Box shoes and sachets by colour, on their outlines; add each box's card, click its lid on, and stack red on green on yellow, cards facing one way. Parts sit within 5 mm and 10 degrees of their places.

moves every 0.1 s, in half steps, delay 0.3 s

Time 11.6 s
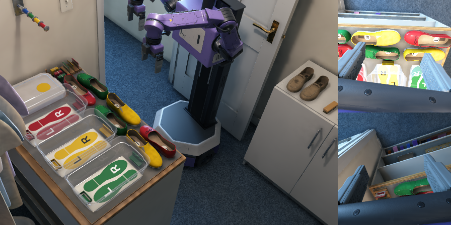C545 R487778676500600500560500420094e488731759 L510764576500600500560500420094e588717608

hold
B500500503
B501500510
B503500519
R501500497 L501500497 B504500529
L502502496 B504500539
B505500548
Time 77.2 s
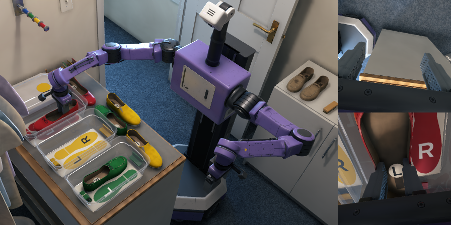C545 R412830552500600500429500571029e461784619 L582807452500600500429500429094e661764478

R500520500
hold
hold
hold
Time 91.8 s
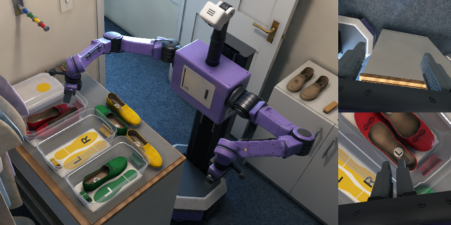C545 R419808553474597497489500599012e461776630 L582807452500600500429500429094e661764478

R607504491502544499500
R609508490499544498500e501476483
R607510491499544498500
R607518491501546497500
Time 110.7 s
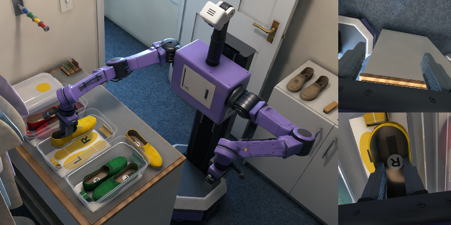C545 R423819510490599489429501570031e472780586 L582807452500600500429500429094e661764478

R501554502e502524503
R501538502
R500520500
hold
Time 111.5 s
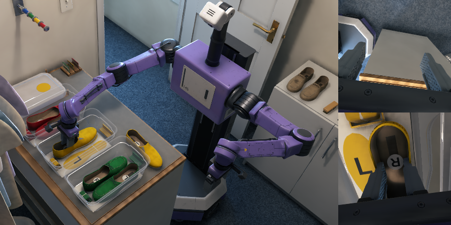C545 R423837510489599489429500570031e472790588 L582807452500600500429500429094e661764478

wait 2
R501502502
R501506502
hold
R500502500500500500490
R500498500500500500490
R500498500500500500492
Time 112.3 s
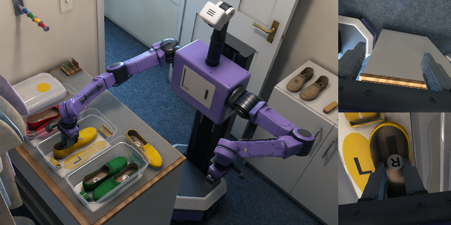C545 R423838510489599489429500570031e472790588 L582807452500600500429500429094e661764478

hold
R500496500
R500474500
R501448502500502500500
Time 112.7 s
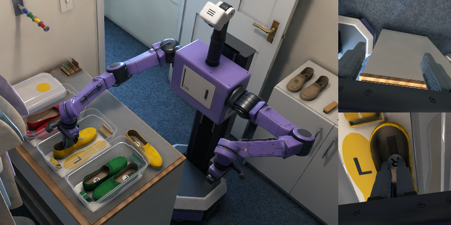C545 R423838510489599489429500570013e472790588 L582807452500600500429500429094e661764478

R506426506502512499500
R509418511502522499500e494470501
R517414516502532496500e494470506
R523416519502540496500e493472511
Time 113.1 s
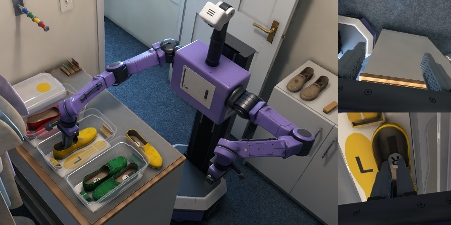C545 R423834510489599489429500570013e472788588 L582807452500600500429500429094e661764478

R539424521502542496500e488476515
R551434522502544496500
R567450522502544496500
R576464521502544496500
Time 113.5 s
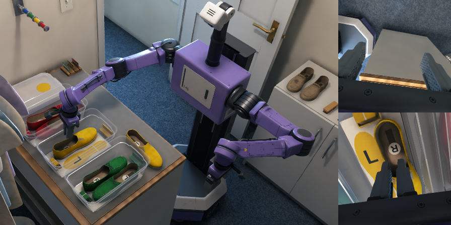C545 R426819512489599492442500582013e470783589 L582807452500600500429500429094e661764478

R585482520503544493500
R589494518503544493500e488490531
R590502517503544493500e490490525
R592506516501544494500e491488524
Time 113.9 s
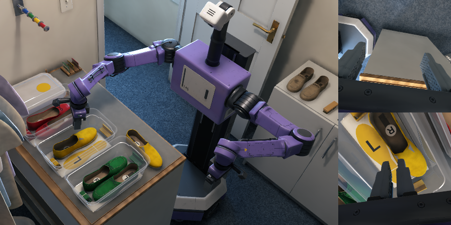C545 R436809516489599496466500594013e467780594 L582807452500600500429500429094e661764478

R592506516501544494500e492482521 Le501496502
R593504518500544493500
R593504518500544493500
R592504516500544493500
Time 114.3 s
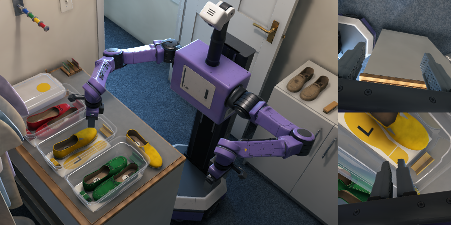C545 R452808519491600499493500600013e465777600 L582807452500600500429500429094e661764478

R592508516500544493500
R591512515499544494500e500482504
R591516515500542496500e501488502
R589520516500542496500e500496500
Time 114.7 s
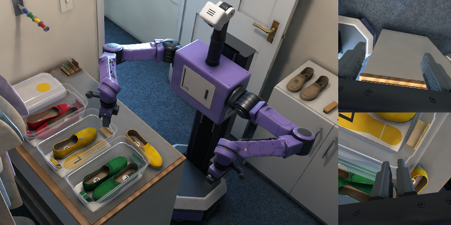C545 R468809522494600501520500598013e464773603 L582807452500600500429500430094e661764479

R588526514499542494500
R584532514499544494500
R576536512497540495500
R562532509498534497500
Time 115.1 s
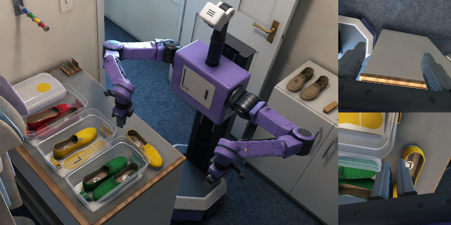C545 R484811525497600501545500589013e464770604 L582807452500600500429500429094e661764479

R539522506498522497500
hold
hold
hold
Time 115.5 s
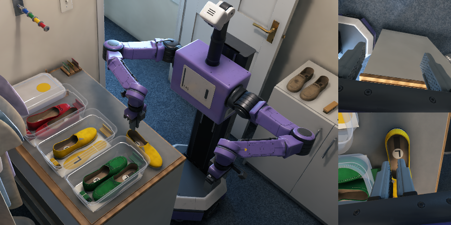C545 R498817527500600500566500575013e464770603 L582807452500600500429500429094e661763479

R504520495
R509544488501500502500e505528481
R512564485501502502500e505540478
R510568487e505542481
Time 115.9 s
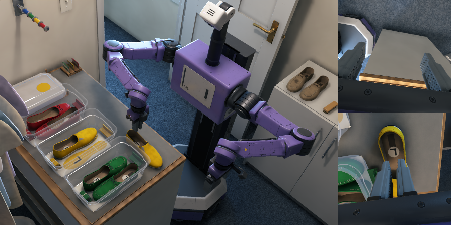C545 R500818527501600500569500572013e464770603 L582807452500600500429500429094e661763479

R506566491e504538491
R502560496e503536493
R502554499e499534503
R500548500
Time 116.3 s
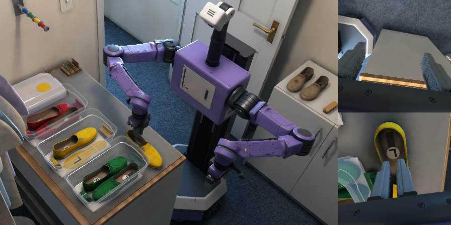C545 R502828525500600501570500571013e465776600 L582807452500600500429500429094e661764479

R500532500
R500514500500500500527
hold
R501498502
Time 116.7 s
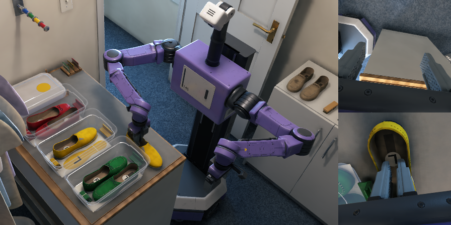C545 R502838524500600500570500571013e465782599 L582808452500600500429500429094e661764479

hold
hold
hold
hold
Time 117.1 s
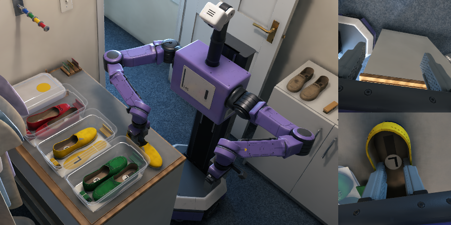C545 R502840524500600500570500571031e465783599 L582807452500600500429500429094e661764479

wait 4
R500470500
R500440500
R499408498e498450504
R500392500499502498500e501442502
R500388500499504498500e504436500
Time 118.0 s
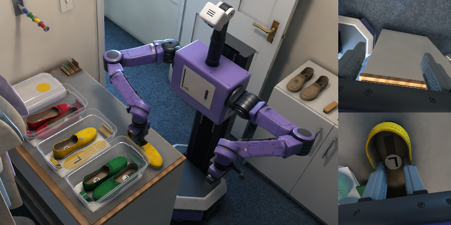C545 R502839525500600501570500571031e465782599 L582807452500600500429500429094e661764479

R500394500500508500500e505436504
R497410499500520500500e507444503
R492428498500534500500
R479448496500542500500
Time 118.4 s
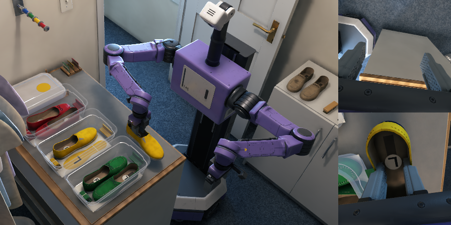C545 R502821525500600500571500571031e465772600 L582807452500600500429500429094e661764479

R466460495500546500500
R455474492500546500500
R450484491499546498500
R447494490500546500500e498498508
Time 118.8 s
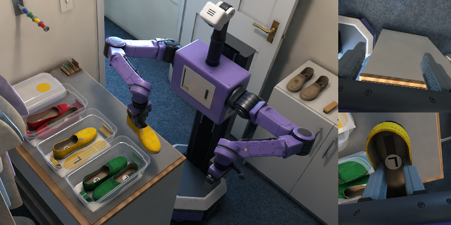C545 R501807524500600500582500558031e467762600 L582807452500600500429500429094e661764479

R444498490498546501500e498500508
R444500490498546501500e499498506
R444500490498546501500e500494507
R445500491500546500500
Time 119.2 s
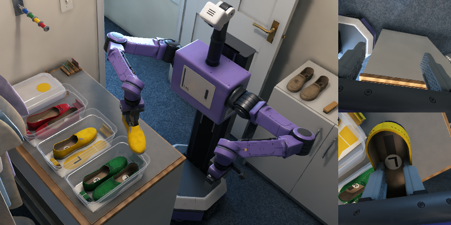C545 R492804523500600500595499532031e467758602 L582807452500600500429500429094e661764479

R445500491500546500500
R445498491500546500500
R444500490498544501500
R445500491498544501500e501500497
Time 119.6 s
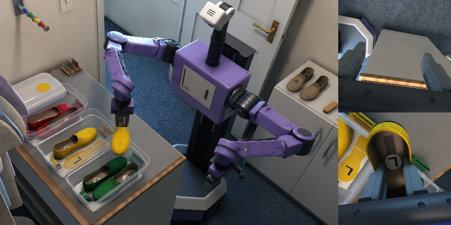C545 R482804521500600500600500503031e467757603 L582807452500600500429500429094e661764479

R447500490498546501500e501502494
R447500490500546500500
R446500489500546500500
R446502489498546501500
